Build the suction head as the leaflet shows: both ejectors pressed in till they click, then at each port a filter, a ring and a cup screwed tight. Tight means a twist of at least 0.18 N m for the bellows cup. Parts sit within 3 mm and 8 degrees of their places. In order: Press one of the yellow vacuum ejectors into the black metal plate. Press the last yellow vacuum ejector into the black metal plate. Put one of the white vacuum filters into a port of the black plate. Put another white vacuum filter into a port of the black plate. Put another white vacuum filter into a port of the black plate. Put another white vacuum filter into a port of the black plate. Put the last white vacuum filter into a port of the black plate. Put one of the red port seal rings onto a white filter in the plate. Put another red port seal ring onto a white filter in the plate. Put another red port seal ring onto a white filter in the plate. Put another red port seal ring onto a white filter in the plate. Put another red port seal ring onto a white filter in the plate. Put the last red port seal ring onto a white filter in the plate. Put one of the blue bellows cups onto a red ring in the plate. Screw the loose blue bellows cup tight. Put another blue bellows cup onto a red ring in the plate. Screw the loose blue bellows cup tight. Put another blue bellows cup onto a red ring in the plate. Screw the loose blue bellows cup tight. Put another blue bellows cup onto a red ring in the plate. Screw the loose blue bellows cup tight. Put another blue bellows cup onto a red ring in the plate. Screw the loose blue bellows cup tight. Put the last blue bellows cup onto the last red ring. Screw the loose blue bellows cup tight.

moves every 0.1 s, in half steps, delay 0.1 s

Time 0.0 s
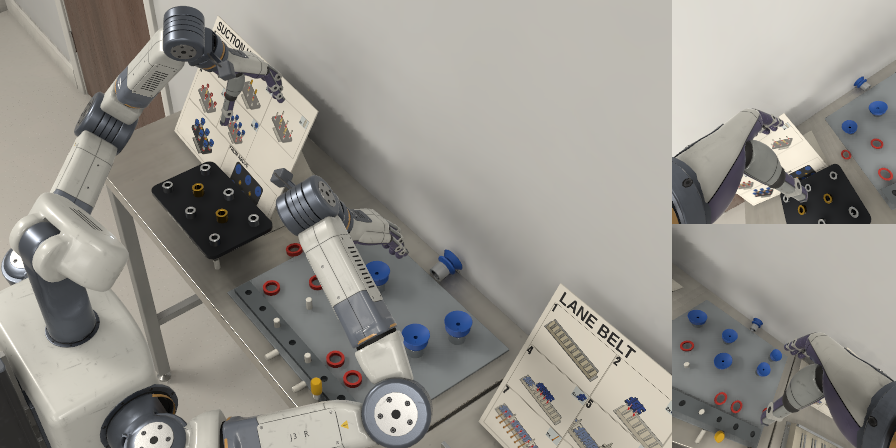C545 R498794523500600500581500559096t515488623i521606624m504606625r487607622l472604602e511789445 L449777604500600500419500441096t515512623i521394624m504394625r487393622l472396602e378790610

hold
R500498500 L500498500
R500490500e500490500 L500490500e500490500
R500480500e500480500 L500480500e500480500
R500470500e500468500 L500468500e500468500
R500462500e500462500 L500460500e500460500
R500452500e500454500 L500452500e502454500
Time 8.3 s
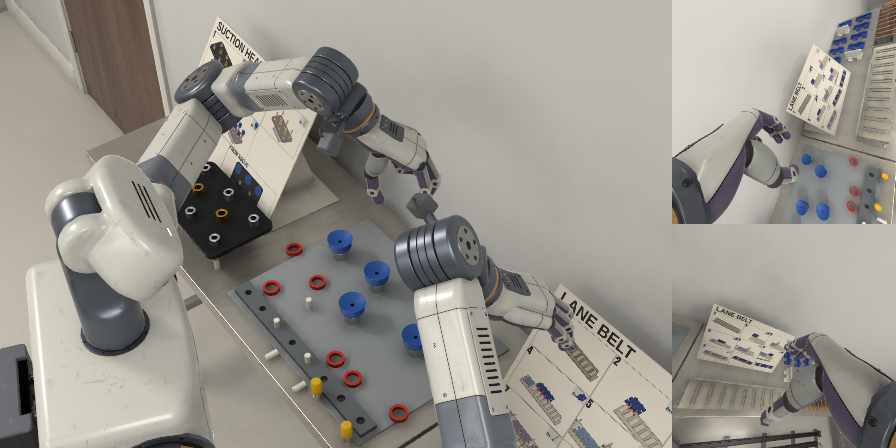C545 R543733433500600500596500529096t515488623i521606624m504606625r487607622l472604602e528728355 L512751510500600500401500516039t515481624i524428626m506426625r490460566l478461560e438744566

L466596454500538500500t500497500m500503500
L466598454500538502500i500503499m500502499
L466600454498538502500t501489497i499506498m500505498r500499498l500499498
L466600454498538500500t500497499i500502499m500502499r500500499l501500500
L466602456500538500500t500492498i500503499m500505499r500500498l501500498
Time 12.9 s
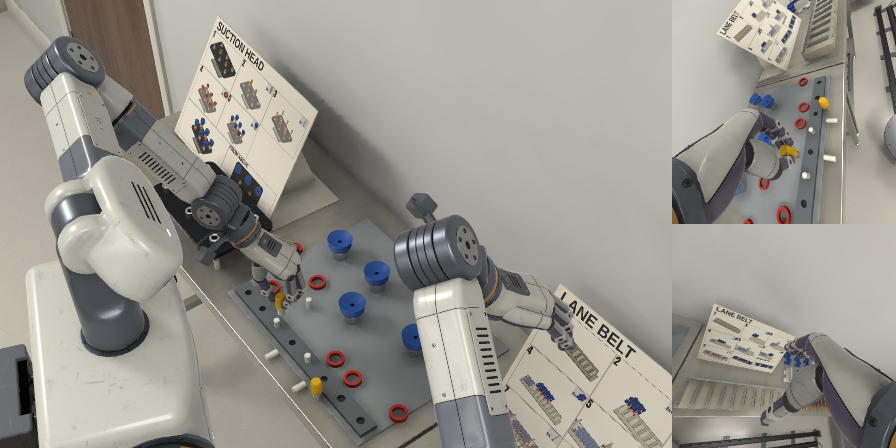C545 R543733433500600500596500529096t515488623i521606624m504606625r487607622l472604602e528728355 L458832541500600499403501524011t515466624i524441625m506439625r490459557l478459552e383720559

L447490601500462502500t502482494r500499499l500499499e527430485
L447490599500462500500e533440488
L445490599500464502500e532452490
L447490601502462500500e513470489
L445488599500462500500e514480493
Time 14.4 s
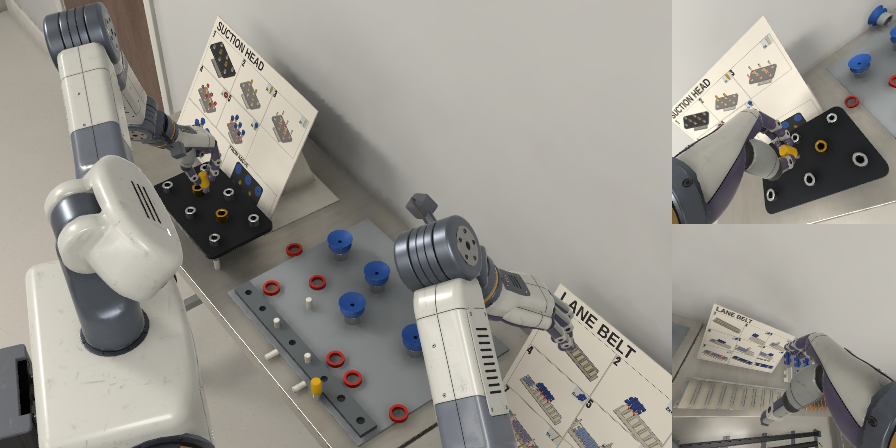C545 R543733433500600500596500529096t515488623i521606624m504606625r487607622l472604602e528728355 L418826614500600499426500433011t516466624i524440625m506439625r490458556l478458551e395709559

L478538539502482500500
L491526516500490502500
hold
L500500500502500500500
L502500498m499510495r500499500
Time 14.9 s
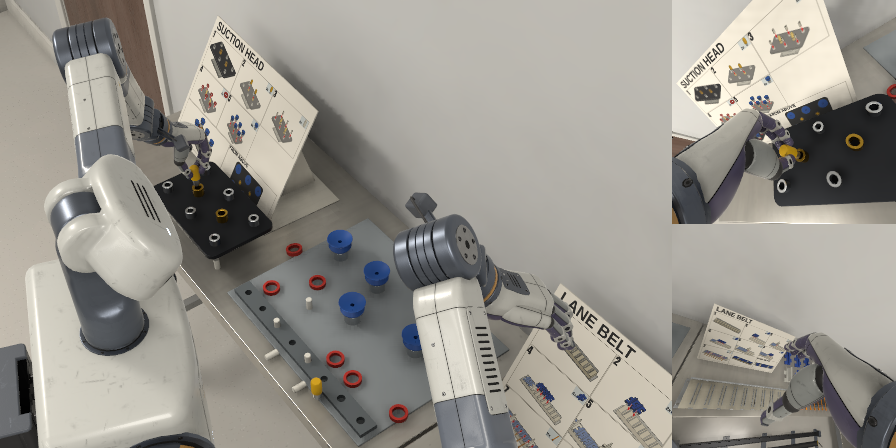C545 R543733433500600500596500529096t515488623i521606624m504606625r487607622l472604602e528728355 L412832625500600499437499422011t516466624i524440625m506439625r490458556l478458551e395717562

hold
hold
L500502500502500502500
L502506500506500506500
L504508498506500506500
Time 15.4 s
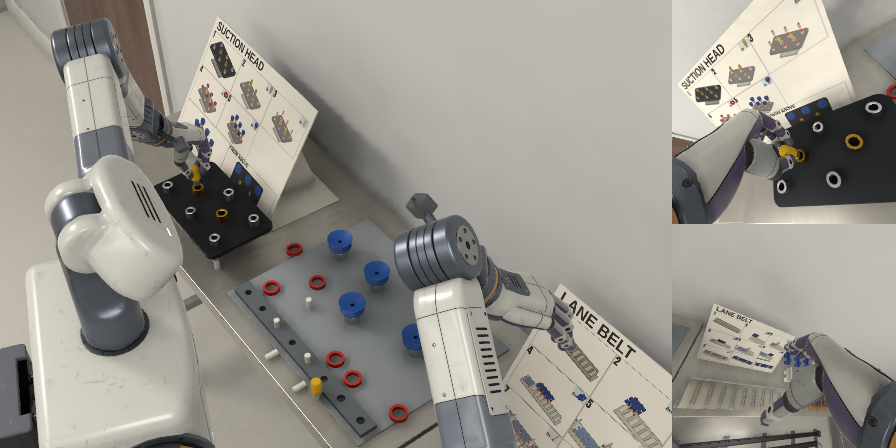C545 R543733433500600500596500529096t515488623i521606624m504606625r487607622l472604602e528728355 L413832624500600500437500422011t516466624i524441625m506439625r490457556l478458551e394717562

L502510496
L500510498
L500510502
L500510502
L500510500
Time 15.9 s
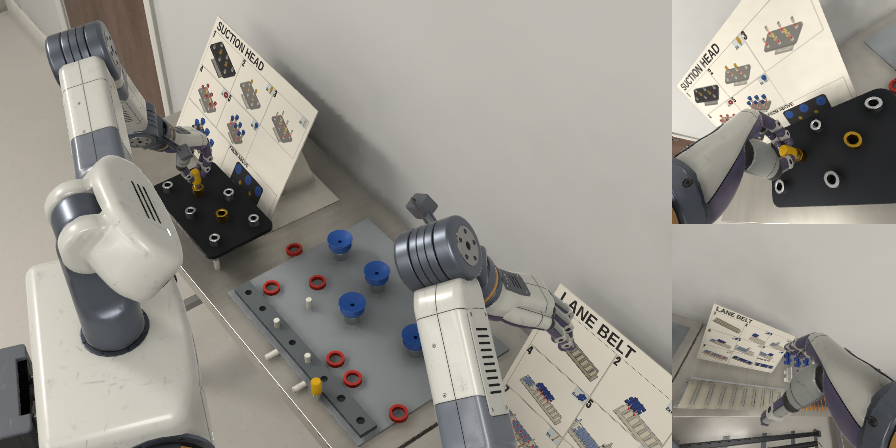C545 R543733433500600500596500529096t515488623i521606624m504606625r487607622l472604602e528728355 L413835624497600503437501422011t516466624i524441625m506439625r490457556l478458551e392719562

L500510500
L500510500
L500510500
L500510500
L500510500
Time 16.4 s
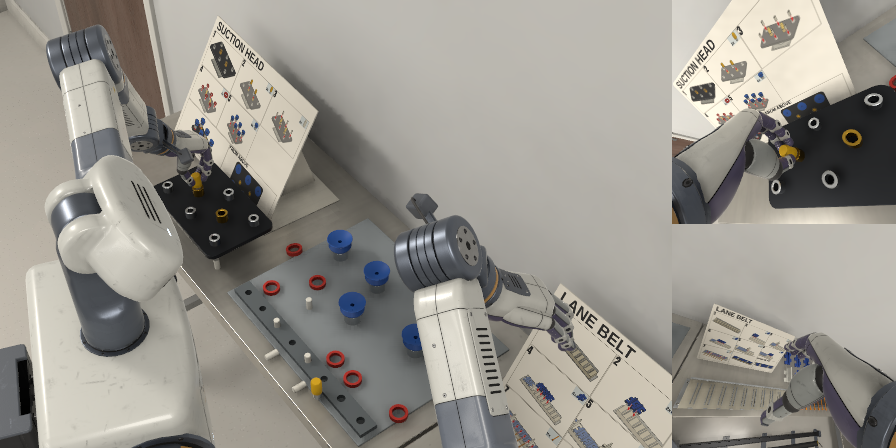C545 R543733433500600500596500529096t515488623i521606624m504606625r487607622l472604602e528728355 L413837624497600503437501422011t516466624i524441625m506439625r490457556l478458551e392721562

L500510500
L500508500
L500508500
L500508500500500500500
hold
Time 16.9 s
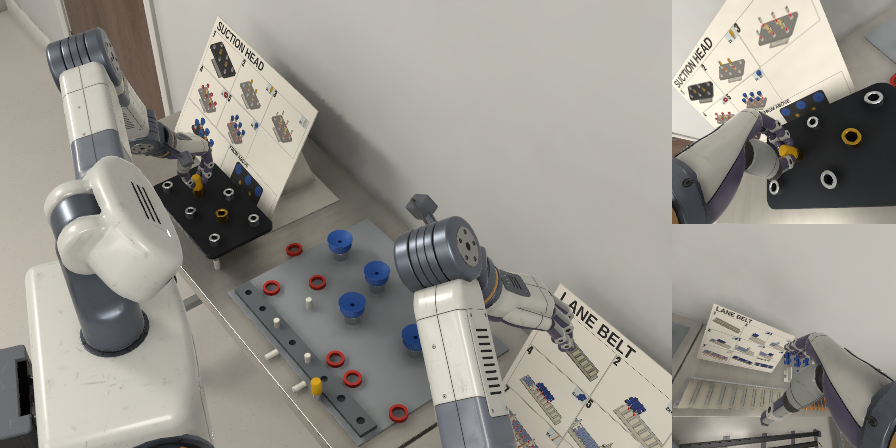C545 R543733432500600500596500529096t515488623i521606624m504606625r487607622l472604602e528728355 L413839624497600504437501422011t516466624i524441625m506439625r490457556l478458551e391722563

hold
L500506500
L500502500
L500498500
L500494500
L500492500
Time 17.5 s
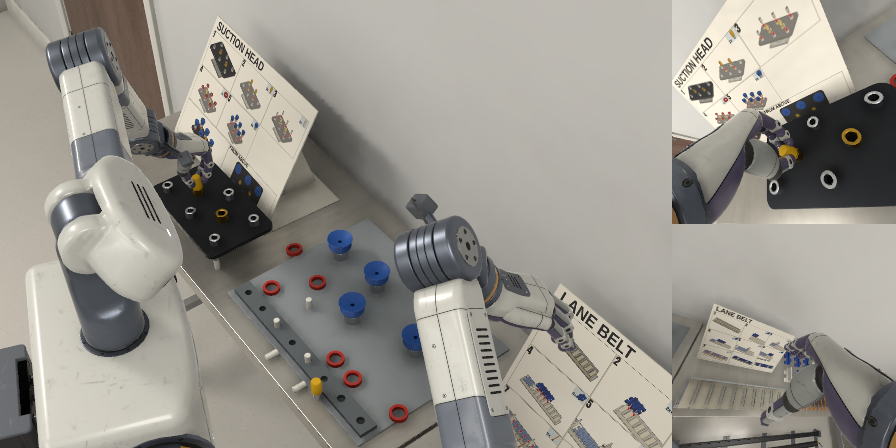C545 R543733433500600500596500529096t515488623i521606624m504606625r487607622l472604602e528728355 L413839624497600503437501422011t516466624i524441625m506439625r490457556l478458551e391722562

hold
L500498498
L500498500
hold
L500498500
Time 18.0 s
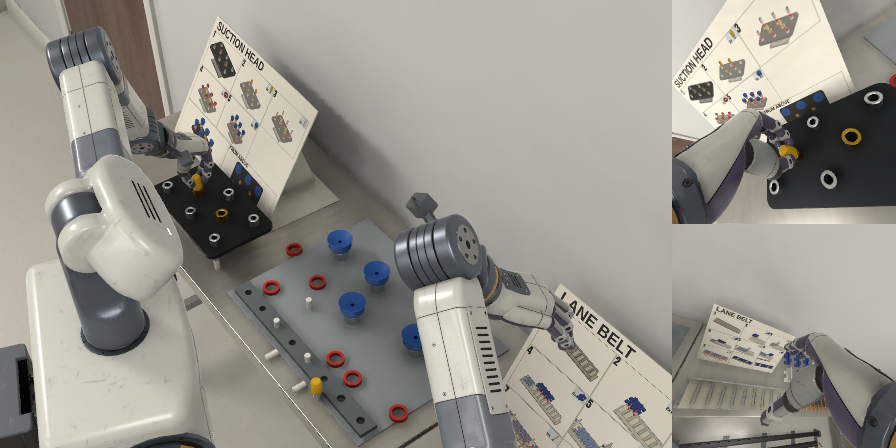C545 R543733433500600500596500529096t515488623i521606624m504606625r487607622l472604602e528728355 L413839624497600503437501422011t516466624i524441625m506439625r490457556l478458551e391722562

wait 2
Lt500484494i498508497m500509496
Lt500493498i499503499m500504498
Lt500501500i500499500m500499500
Lt500503500i500497500m500497500
L500498500t500504500i500496500m500496500
Lt500507500i500493500m500494500r500502502l500501501
Lm500496500r500501504l501502505
Lt500504500l500502504
